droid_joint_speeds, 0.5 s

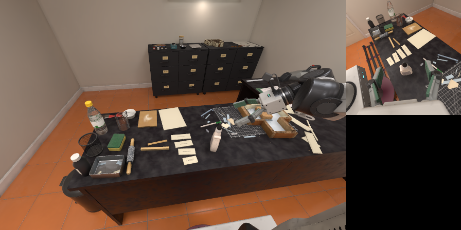R joints 42 1 122 48 103 79, 449 -134 992, 32 69 -65, 91 -42 0, 110. Torso joints 152. Base. Camera 64 188 1338, 76 -11 -64, -14 -99 0

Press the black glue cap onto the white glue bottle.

[0.00, 0.00, 0.00, 0.00, 0.00, 0.00, 0.13, 0.000, 0.000, 0.000, 0.000]
